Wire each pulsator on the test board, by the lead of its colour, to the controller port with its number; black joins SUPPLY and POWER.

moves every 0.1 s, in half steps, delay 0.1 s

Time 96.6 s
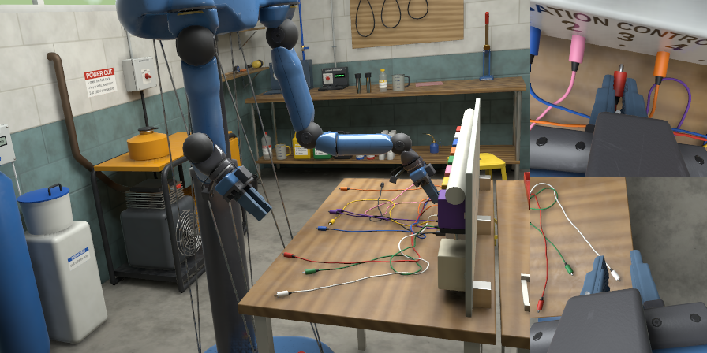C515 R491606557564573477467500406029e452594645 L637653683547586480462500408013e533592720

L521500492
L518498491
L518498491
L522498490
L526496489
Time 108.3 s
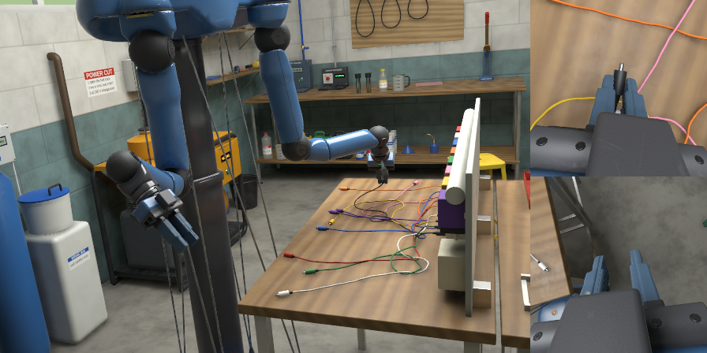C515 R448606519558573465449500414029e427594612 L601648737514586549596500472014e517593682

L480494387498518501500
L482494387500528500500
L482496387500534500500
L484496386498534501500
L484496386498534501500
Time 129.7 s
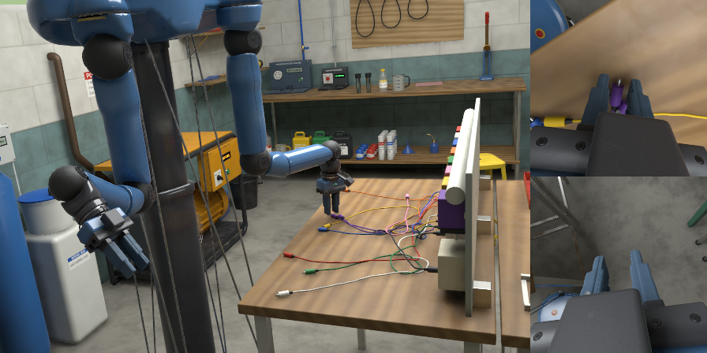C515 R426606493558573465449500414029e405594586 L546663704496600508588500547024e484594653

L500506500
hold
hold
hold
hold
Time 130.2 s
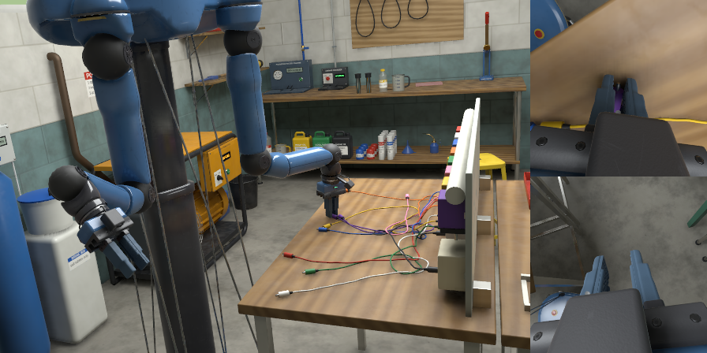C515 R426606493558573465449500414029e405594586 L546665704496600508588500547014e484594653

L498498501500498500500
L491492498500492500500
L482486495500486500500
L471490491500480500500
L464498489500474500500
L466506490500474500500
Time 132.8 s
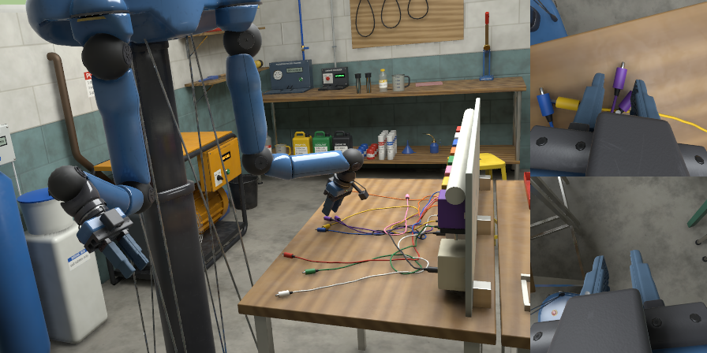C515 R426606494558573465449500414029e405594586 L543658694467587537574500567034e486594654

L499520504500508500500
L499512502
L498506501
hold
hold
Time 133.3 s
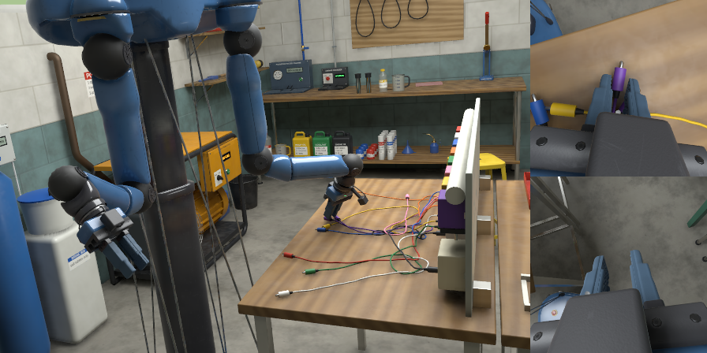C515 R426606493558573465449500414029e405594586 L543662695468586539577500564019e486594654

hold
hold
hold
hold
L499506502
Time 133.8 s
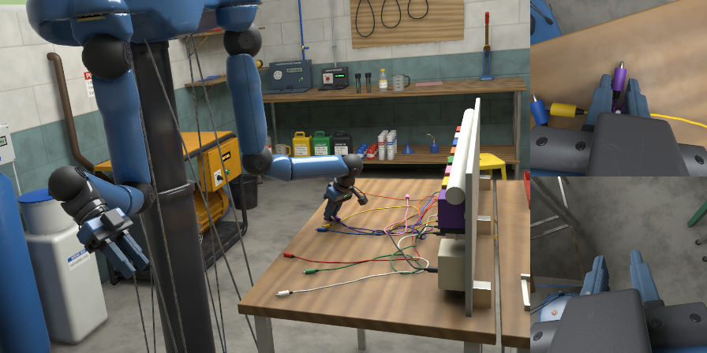C515 R426606493558573465449500414029e405594586 L543662695468586539577500564019e486594653

L497508503
L497512505
L498516507
L502502501
hold
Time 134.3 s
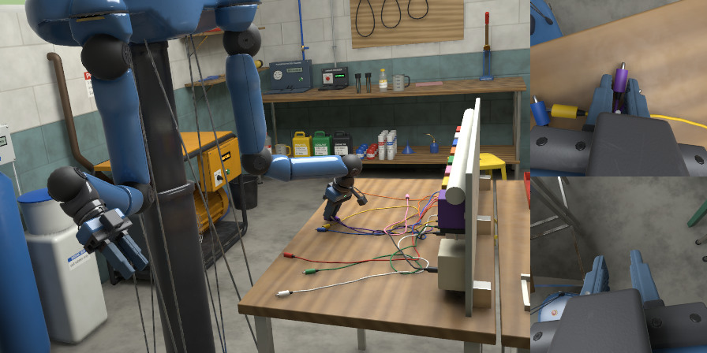C515 R425606493559573465449500414029e405594586 L542662695468586539577499564018e486594653

hold
hold
hold
hold
hold
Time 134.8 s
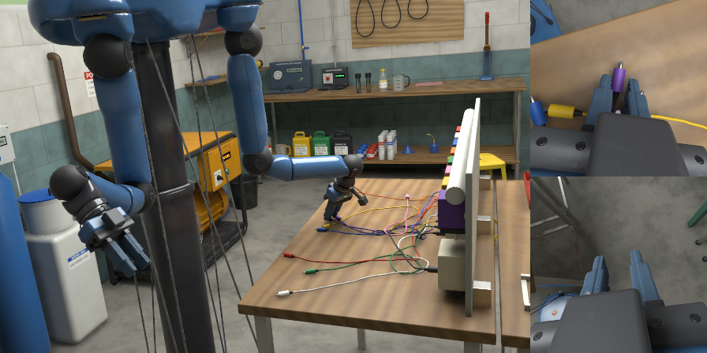C515 R426606494558573465449500414029e405594587 L543662695468586539577500564019e486594654

L500498500500500500512
L501500502
hold
hold
hold
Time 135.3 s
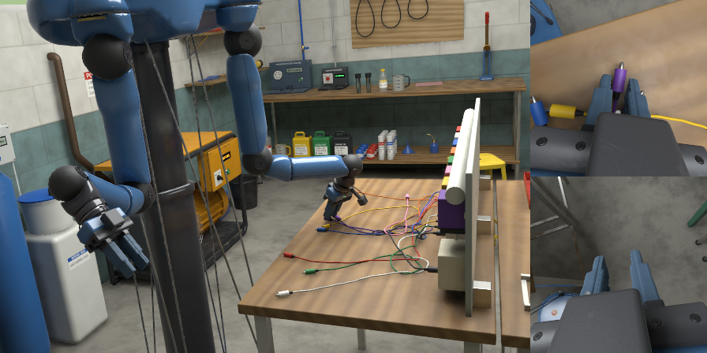C515 R426606494558573465449500414029e405594586 L543662695468586539577500564023e486594653

hold
hold
hold
hold
L502500499498500501491
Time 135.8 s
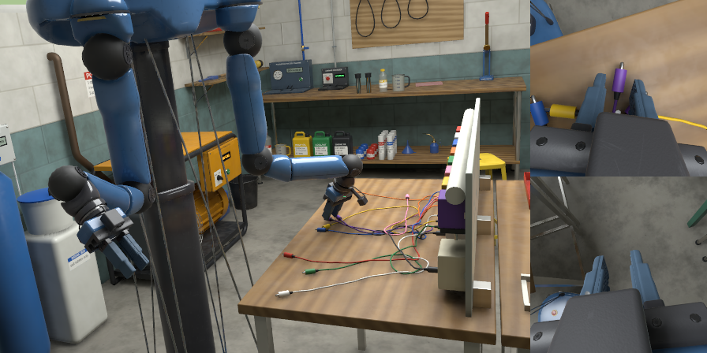C515 R426606493558573465449500414029e405594586 L543662695468586539577500564031e486594653

hold
hold
hold
hold
hold
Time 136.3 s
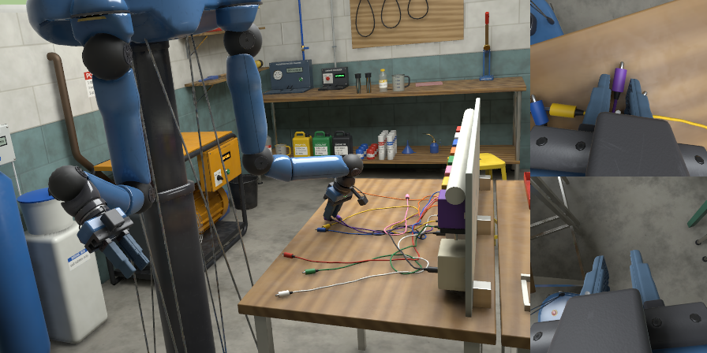C515 R426606494558573465449500414029e405594586 L543662695468587538577501564022e486594654

hold
hold
L499506502
L497510503
L497510505
L497508505
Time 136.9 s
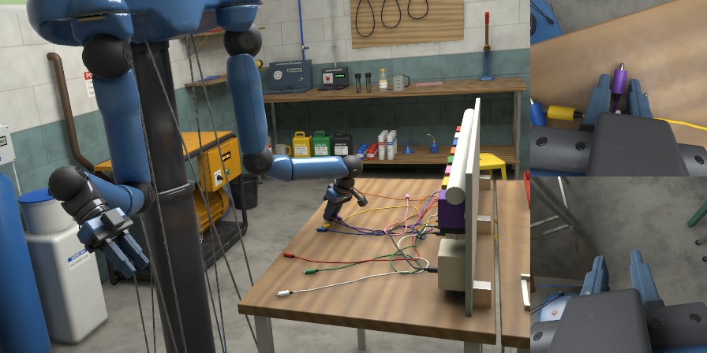C515 R426606494558573465449500414029e405594586 L542664695468587538577501564022e486594654

L497508503
L498508501
hold
L500502500
hold
hold
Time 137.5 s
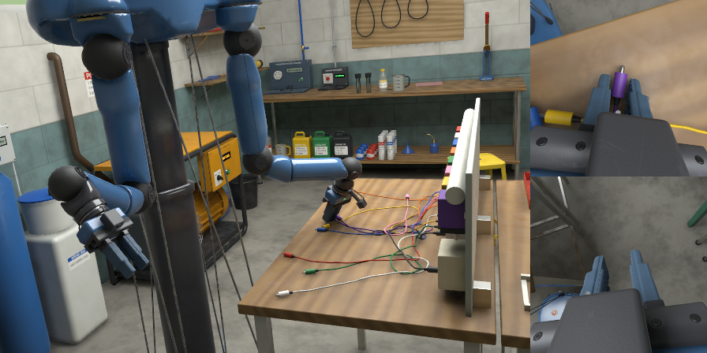C515 R426606493558573465449500414029e405594586 L542665696468587538577501564022e486594654

L500502500500500500478
hold
hold
hold
hold
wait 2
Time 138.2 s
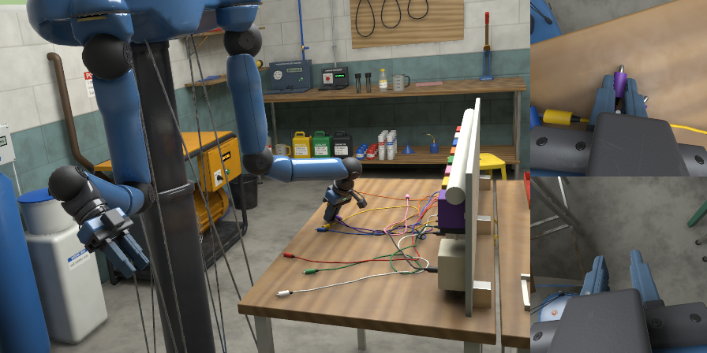C515 R426606494558573465449500414029e405594586 L542665696468587538577500564014e486594654

hold
L500472500500506500500
L506444498500516500500
L525438493500536500500
L544444486500556500500
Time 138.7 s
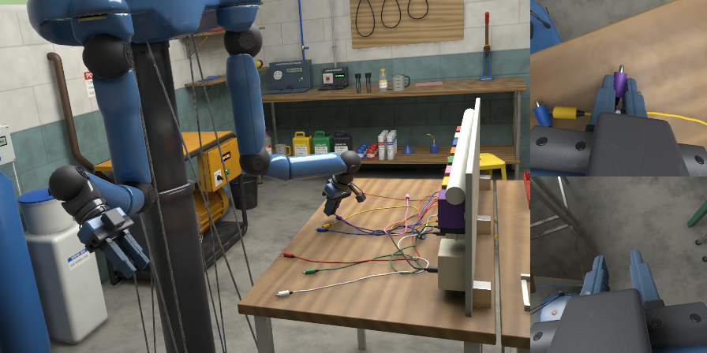C515 R426606494558573465449500414029e405594586 L544657696472587541583500556014e484594653

L557456480500566500500
L567468478500568500500
L572480474500566500500
L573486472500568500500
L575490469500568500500
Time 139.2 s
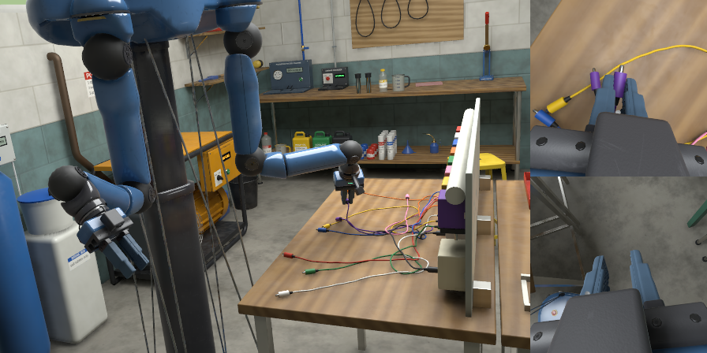C515 R426606493558573465449500414029e405594586 L561648690501587550600500498014e481594653

L575492469500568500500
L574494467499568498500
L572498468499568498500
L572502466500568500500
L572504466498568501500
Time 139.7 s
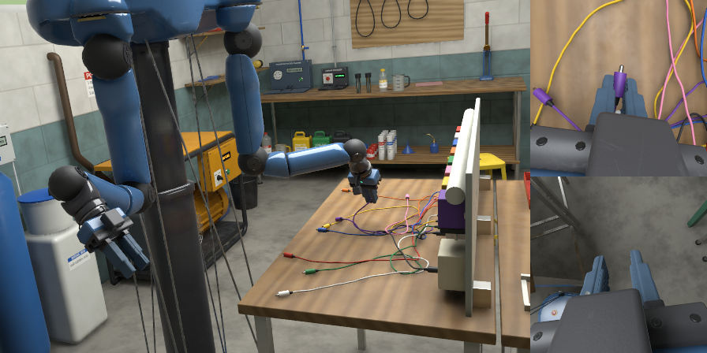C515 R426606493558573465449500414029e405594586 L581647681531587539578500438014e483594653

L572506466498568501500
L570508467500568500500
L567512465500568500500
L567512463500568500500
L565512464500568500500
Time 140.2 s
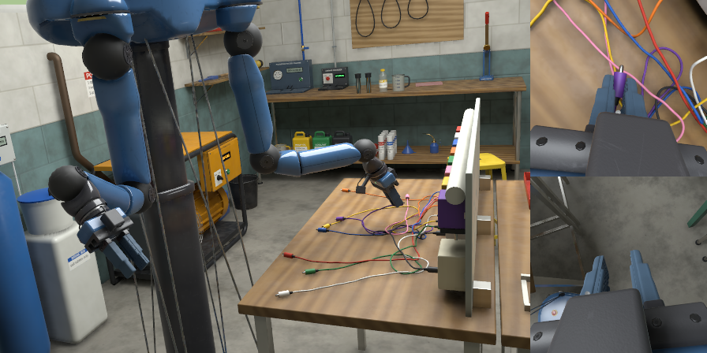C515 R426606494558573465449500414029e405594586 L601649672548587512525500403014e492594654

L563512464500568500500
L565512464499566498500
L563512466500560500500
L554510471500540500500
L544508478500520500500
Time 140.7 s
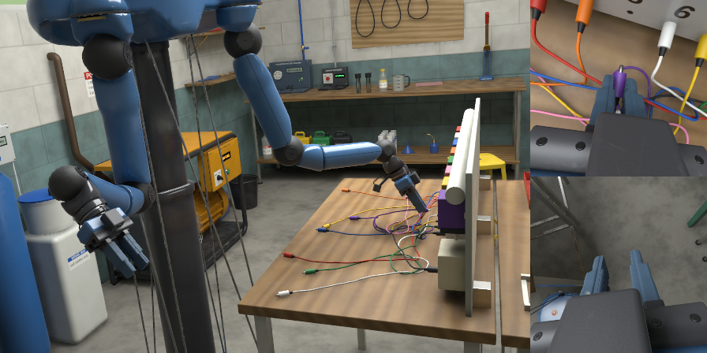C515 R426606494558573465449500414029e405594586 L618653662547587484467500406013e511590658

L524504487
hold
hold
hold
hold
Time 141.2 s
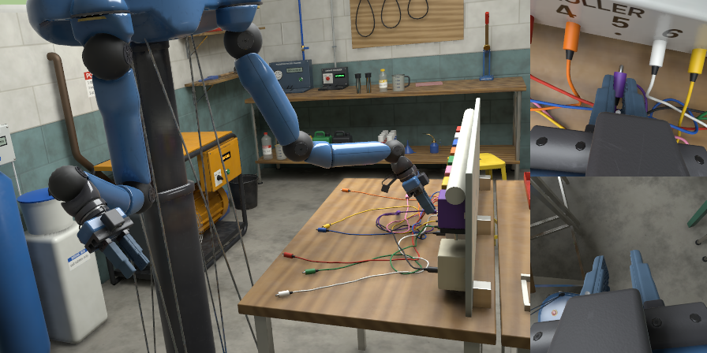C515 R426606493558573465449500414029e405594586 L623654660546587481462500408014e518587659

hold
hold
L501502502
hold
hold
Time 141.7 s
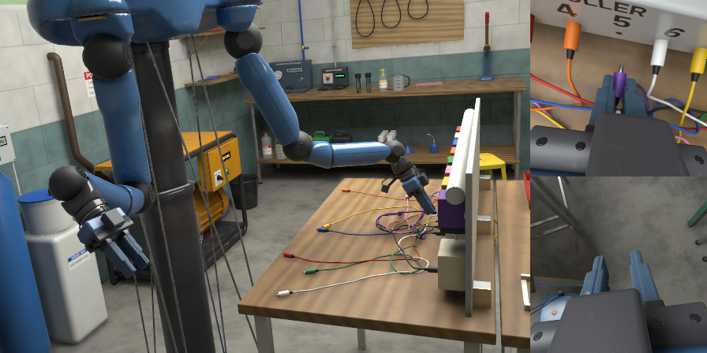C515 R426606494558573465449500414029e405594586 L623654660546587481462500407014e518587659

hold
L515494502499502498500
L530492502499502496500
L534494497
L531498492
L525498491
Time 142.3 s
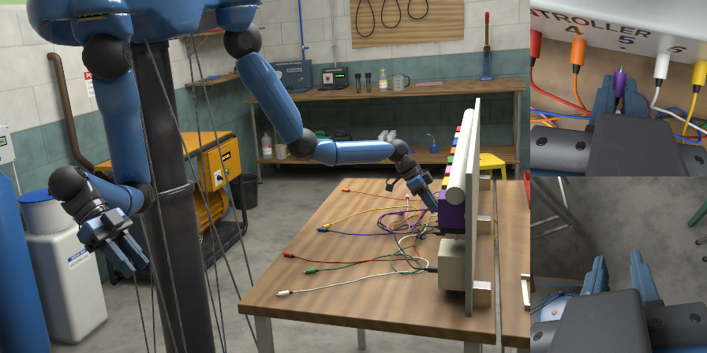C515 R426606494558573465449500414029e405594586 L628653660547586480461500408014e523585659

L516498491
L518498491
L522498490
L526496489
L530496488
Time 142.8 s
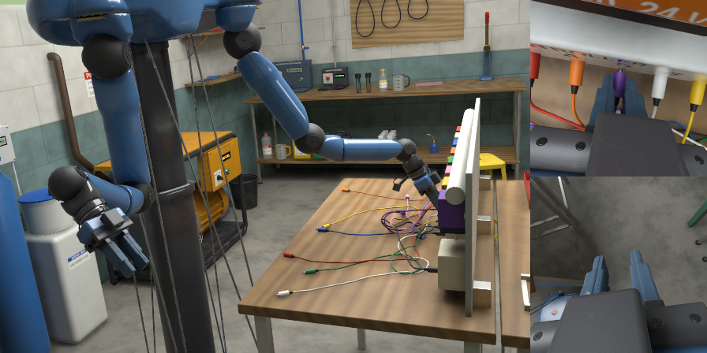C515 R426606494559573465449500414029e405594586 L632653659546587481462500408014e529582659

L530496488
L527498491
L515498494
L502498499
L498498501
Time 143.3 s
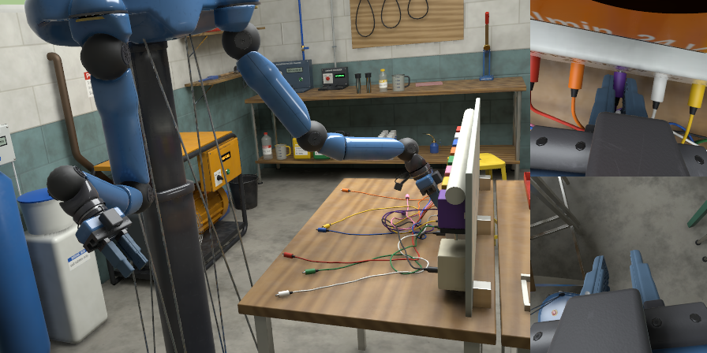C515 R425606494559573465449500414029e405594586 L633653658546587481462500408014e530582659

L499498498
hold
hold
L500500500500500500500 B500500500
hold
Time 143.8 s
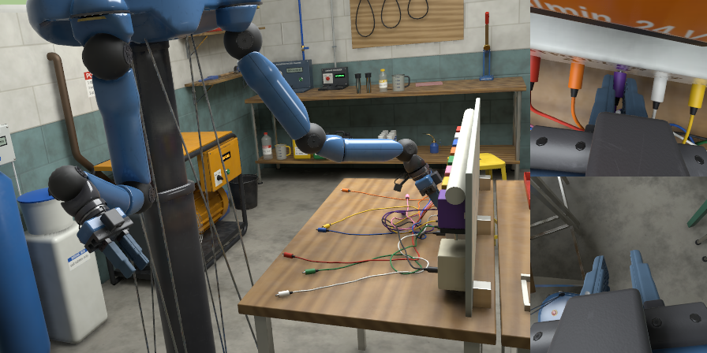C515 R426606494558573465449500414029e405594586 L633653658547586481462500408014e529582659

hold
hold
L500500500
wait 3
L500500500500500500510
L500500500500500500508
hold
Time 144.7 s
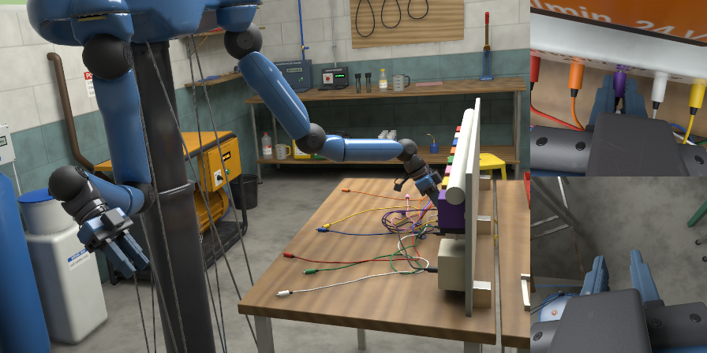C515 R426606493558573465448500414029e405594586 L633653658547586481462500408014e529583659

hold
hold
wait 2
L498500501
L494500502498500501478
L494500502
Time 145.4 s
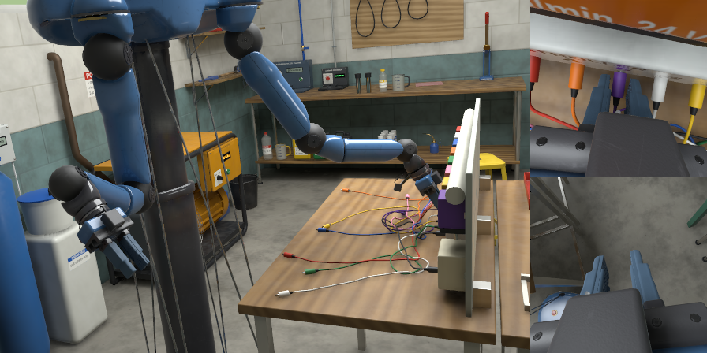C515 R426606493558573465449500414029e405594586 L633653658547586481462500408022e529583659

hold
hold
hold
L498500501499500498500
L499500498498500494500
L501498498
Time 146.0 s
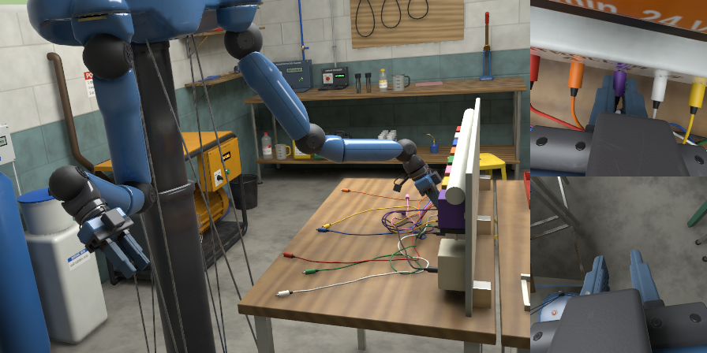C515 R426606493558573465449500414029e405594586 L633653658548586480462500408014e528583659

L503498497
L511496495
L518496491
L521496492
L519496493
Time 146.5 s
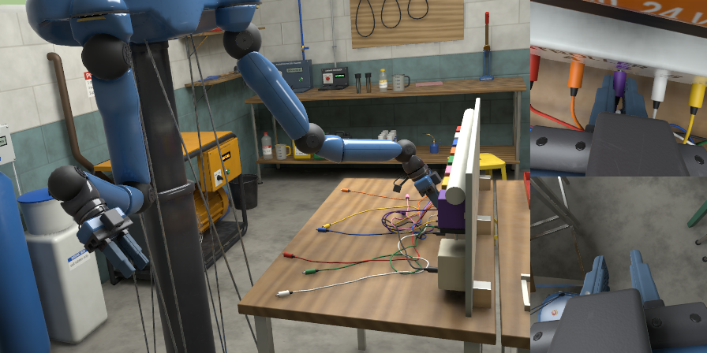C515 R426606494559573465449500414029e405594586 L633653658548585480462500407014e529582659

L506498498
L495500504
L492500502
hold
hold
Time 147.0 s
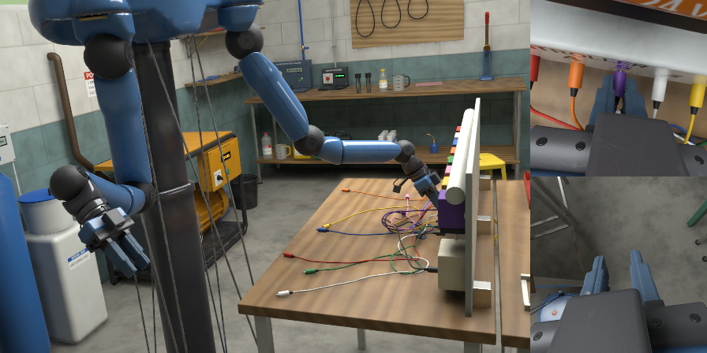C515 R427606493558573465448500414029e406594586 L633653658549585480462500408014e527584659

hold
L498498501500500500500 B500500500
hold
hold
hold
